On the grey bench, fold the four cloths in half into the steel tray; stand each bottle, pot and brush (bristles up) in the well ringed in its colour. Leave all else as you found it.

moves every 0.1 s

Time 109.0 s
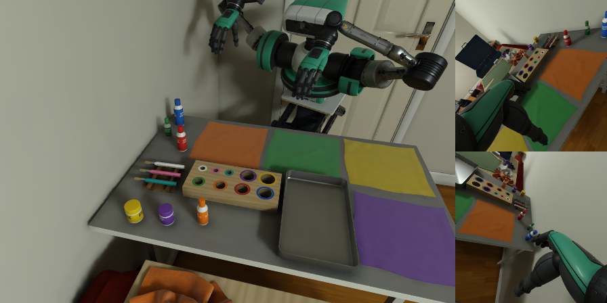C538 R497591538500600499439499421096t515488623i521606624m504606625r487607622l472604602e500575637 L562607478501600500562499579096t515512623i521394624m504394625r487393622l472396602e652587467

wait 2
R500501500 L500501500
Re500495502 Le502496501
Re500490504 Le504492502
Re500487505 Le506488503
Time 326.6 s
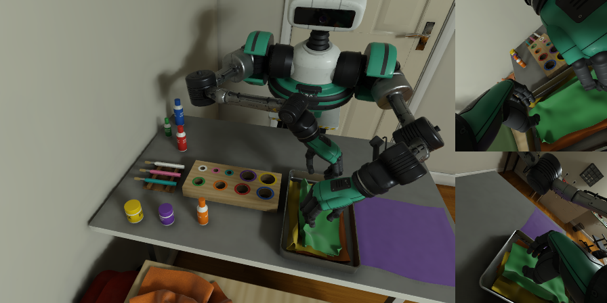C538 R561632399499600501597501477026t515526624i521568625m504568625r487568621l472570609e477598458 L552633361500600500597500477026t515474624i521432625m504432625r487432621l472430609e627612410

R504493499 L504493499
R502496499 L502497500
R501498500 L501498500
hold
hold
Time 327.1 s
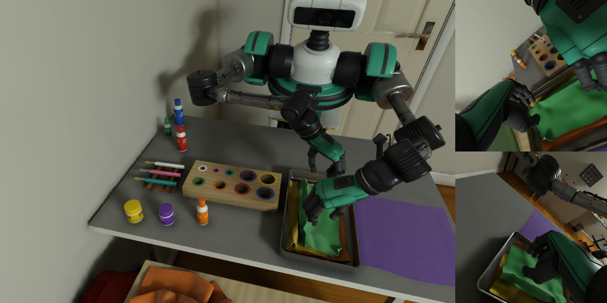C538 R562631399499600501597501477026t515526624i521568625m504568625r487568621l472570609e478597457 L553631361500600500597500477026t515474624i521432625m504432625r487432621l472430609e627611410

R501502500 L500502500
R501504499 L501504500
R501506498 L502506500
R502507498 L503507500
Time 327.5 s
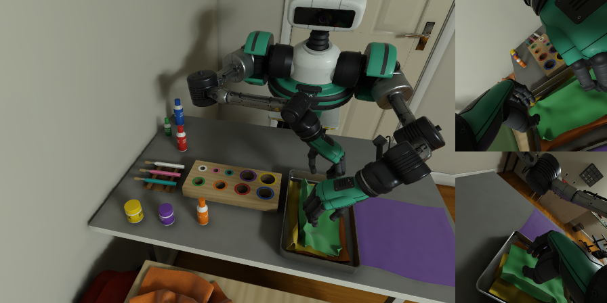C538 R562632399499600501597501477026t515526624i521568625m504568625r487568621l472570609e478598457 L553633361500600500597500477026t515474624i521432625m504432625r487432621l472430609e628612410

R503510498 L503509500
R503511498499501499500 L503511500
R503512497 L504512500
R502512497 L504513501
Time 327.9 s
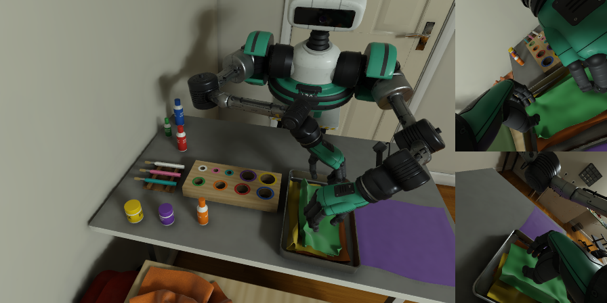C538 R563637398500600500597500476026t515526624i521568625m504568625r487568621l472570609e479600456 L555637361500600500597500477026t515474624i521432625m504432625r487432621l472430609e629614411

R503513497 L504513500
R503513497 L503513500
R502512498 L503513500
R501512499 L502512500
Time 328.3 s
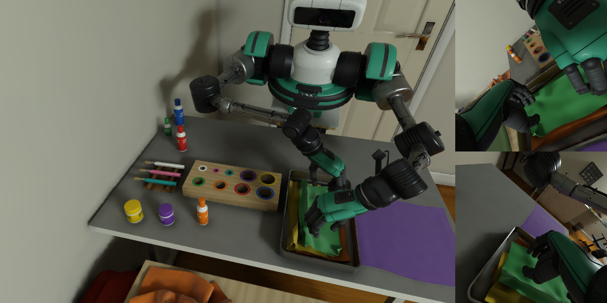C538 R564642396500600500597500476026t515526624i521568625m504568625r487568621l472570609e480603456 L556643361500600500597500477026t515474624i521432625m504432625r487432621l472430609e631617412

R500513500 L500512500
R499513500e499503501 L499513501
R498511501e498502502 L498512501
R497510501e498503503 L497510501
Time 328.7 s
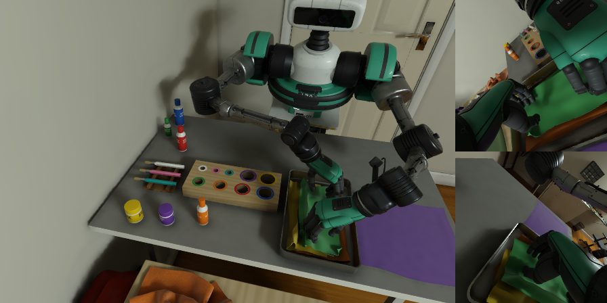C538 R564647396500600500597500476026t515526624i521568625m504568625r487568621l472570609e480605456 L556648361500600500597500477026t515474624i521432625m504433625r487432621l472430609e631619413

R494507502e496503504 L493506502
R491505502 L491504503
R488502503 L488502503
R488500503 L487500503
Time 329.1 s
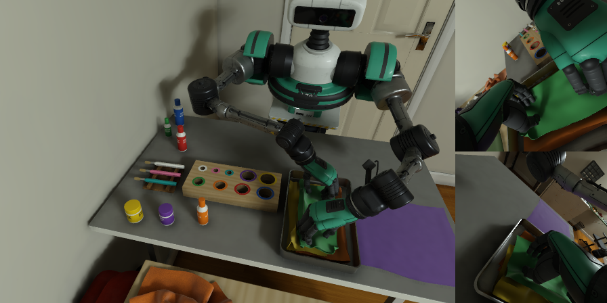C538 R561650397500600500597500476026t515526624i521568625m504568625r487568621l472570609e477606458 L552650362500600501597500477026t515474624i521432625m504433625r487432621l472430609e629620413

R487499503 L487499503
R488499504 L488499503
R488499503 L489500503
R490500502 L490500503
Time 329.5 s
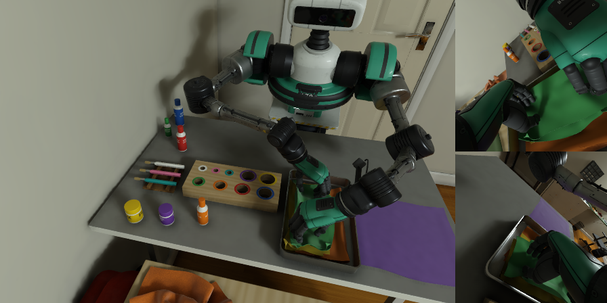C538 R556649398500600500597500476026t515526624i521568625m504568625r487568621l472570609e474606461 L548650363500600500597500477026t515474624i521432625m504433625r487432621l472430609e625620413

R493500502 L493500502
R495500502 L495499501
L497499501
hold
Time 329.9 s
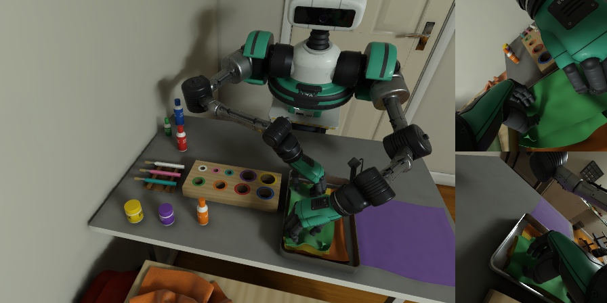C538 R553649399500600500597500476026t515526624i521568625m504568625r487568621l472570609e472606462 L545650363500600500597500477026t515474624i521432625m504433625r487432621l472430609e624619413

hold
hold
hold
hold
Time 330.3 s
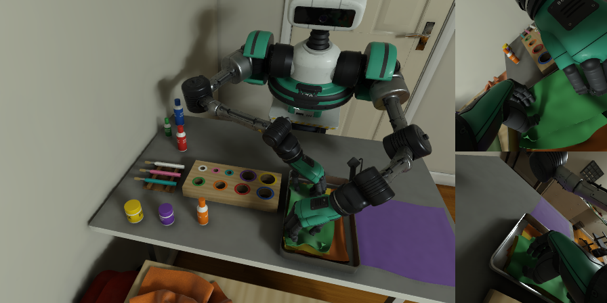C538 R553649399500600500597500476026t515526624i521568625m504568625r487568621l472570609e472606462 L545650363500600500597500477026t515474624i521432625m504433625r487432621l472430609e624619413

hold
R502499500500499500500 L501500500
R503499499 L502500500
R503497499500499501500 L504500499
R503495500 L505499499
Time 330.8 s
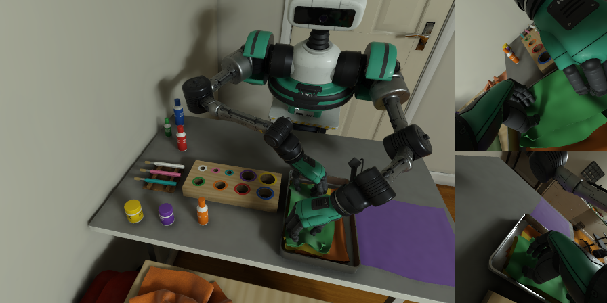C538 R554649398500600500597500477026t515526624i521568625m504568625r487568621l472570609e473606462 L545650363500600500597500477026t515474624i521432625m504433625r487432621l472430609e624620413

R503492500499500503500 L505499499499500501500
R502490500498500504500 L505499499
R502489500498500504500 L506498499
R502490500498500504500 L505497500
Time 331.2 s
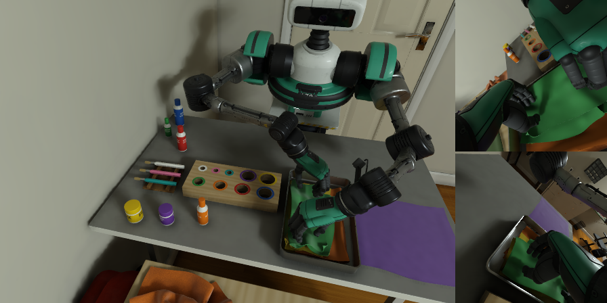C538 R555646398495600498597504477026t515526624i521568625m504568625r487568621l472570609e474603460 L548650363499600499597500477026t515474624i521432625m504433625r487432621l472430609e626620413

R504492498498500504500 L503495500
R505494498498499504500 L501494500
R506496497498499504500 L501493500
R507497497498500504500e507491494 L501493500
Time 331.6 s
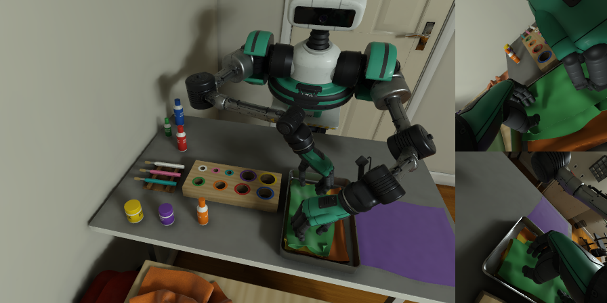C538 R557643397489599495597509478026t515526624i521568625m504568625r487568621l472570609e476601458 L549648362499600499597501477026t515474624i521432625m504433625r487432621l472430609e627619413

R508499497498500503500 L502493500
R508499497498499503500 L502493500
R508499497498499504500 L503495499
R508499496497500504500 L504497499
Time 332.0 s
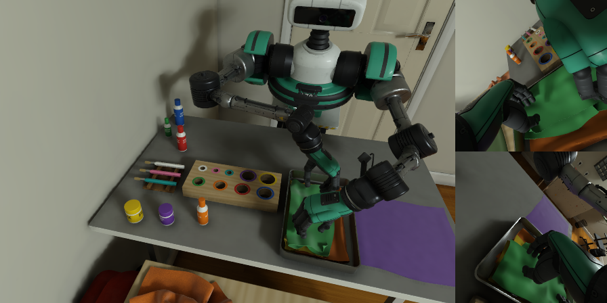C538 R560643396485599493597514478026t515526624i521568625m504568625r487568621l472570609e480598455 L549645362499600499597501477026t515474624i521432625m504433625r487432621l472430609e627618412

R508499496497500504500 L505499499
R508499497498499504500 L506500499
R508499497498499504500 L506500498
R508500497498500503500 L507501498
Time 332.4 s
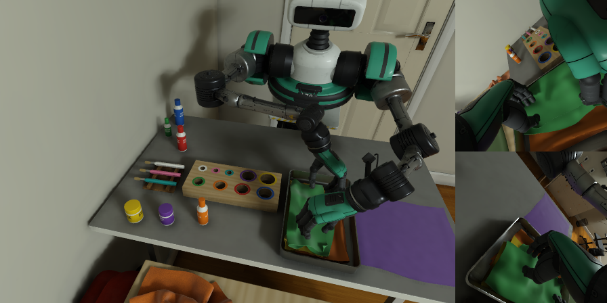C538 R563643394479597490596518478026t515526624i521568625m504568625r487568621l472570609e484596453 L552645362499600499597501477026t515474624i521432625m504433625r487432621l472430609e628618412

R507502497498500503500 L507501498
R506504498 L506501499
R506505499 L505500499
R505505499 L505500499
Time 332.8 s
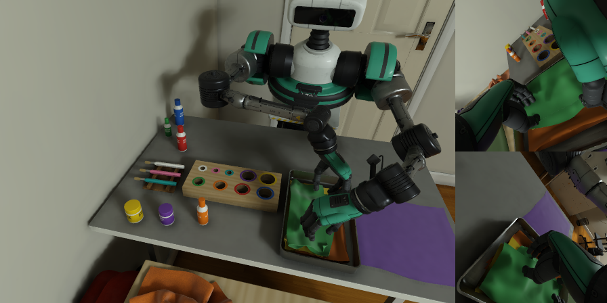C538 R565644393476596488595521478026t515526624i521568625m504568625r487568621l472570609e487596451 L554646361499600499597501477026t515474624i521432625m504433625r487432621l472430609e630619413

R503504499 L504500499
R502503499
R501502500 L501500500
hold
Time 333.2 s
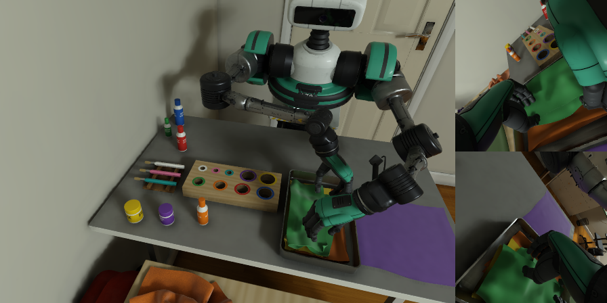C538 R566645392476596488595521478026t515526624i521568625m504568625r487568621l472570609e488597451 L555646360499600499597501477026t515474624i521432625m504433625r487432621l472430609e630619413

hold
hold
R500500500 L500501501
R500502500 L500502501
R500503500 L500504500e502498499
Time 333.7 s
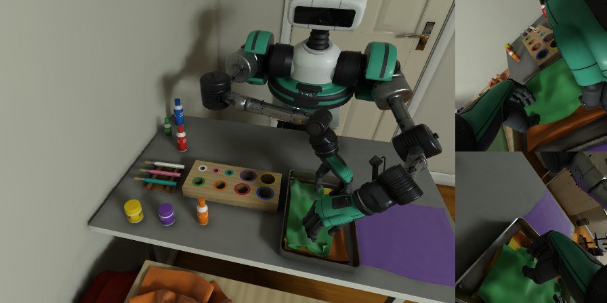C538 R566646392476596488595521478026t515526624i521568625m504568625r487568621l472570609e488597451 L555646361499600500597501477026t515474624i521432625m504433625r487432621l472430609e631619413

R501504500 L500506500
R501505499 L500507500500500499500
R500505499 L500507501
R500503499 L499505501
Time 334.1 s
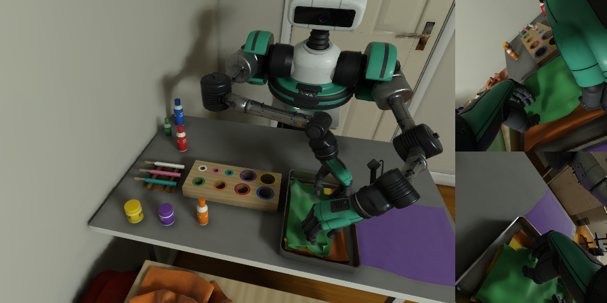C538 R566648392476596488595521478026t515526624i521568625m504568625r487568621l472570609e488598451 L555649361500600500597500477026t515474624i521432625m504433625r487432621l472430609e631619413

R500502500 L500504501
hold
L500500500501500500500
hold
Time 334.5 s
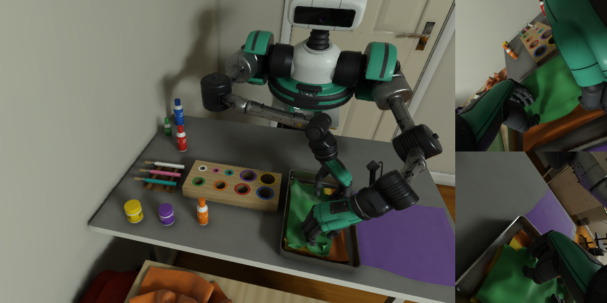C538 R566649392476596488595521478026t515526624i521568625m504568625r487568621l472570609e488598451 L555650361500600500597500477026t515474624i521432625m504433625r487432621l472430609e631620413

hold
hold
R500500500
hold
hold
R500501500 L500501500
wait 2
